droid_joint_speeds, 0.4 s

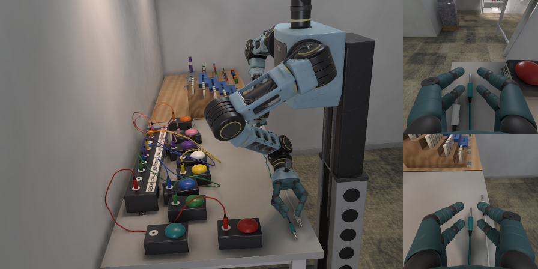R joints 44 76 -122 128 14 -107 -93, 144 -470 67, 0 -85 -53, -100 0 0, 22, tips 19 -19 131, 19 19 131, -19 19 131, -19 -19 131. L joints 70 10 -147 122 75 -101 -48, 138 282 68, 0 85 -53, 100 0 0, 22, tips 19 19 131, 19 -19 131, -19 -19 131, -19 19 131. Torso joints 840. Base. Camera 355 1197 705, 3 -92 -38, -100 0 -8

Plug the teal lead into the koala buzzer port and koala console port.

[-0.10, -0.27, 0.05, -0.37, 0.17, 0.14, 0.14, 0.80, 0.000, 0.000, 0.000, 0.000, 0.000, 0.000, 0.000, 0.000, 0.000, 0.000, 0.000, 0.000, -0.26, 0.02, 0.00, -0.35, -0.16, 0.02, -0.13, 0.80, 0.000, 0.000, 0.000, 0.000, 0.000, 0.000, 0.000, 0.000, 0.000, 0.000, 0.000, 0.000, 0.001, 0.000, 0.000, 0.000]
